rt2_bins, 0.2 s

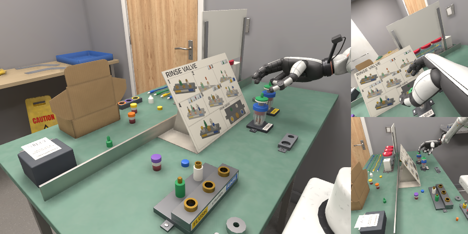R 433 -415 187, 53 70 -47, 82 -56 10, 83, tips 21 16 177, 33 121 178, 9 119 178, -14 57 94, -30 55 85. Base. Camera 129 447 452, 60 -68 -42, -76 -65 -3

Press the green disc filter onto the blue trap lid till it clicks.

0 128 128 127 102 138 134 133 128 133 128 128 122 128 128 122 128 128 128 128 128 128 128 128 128 128
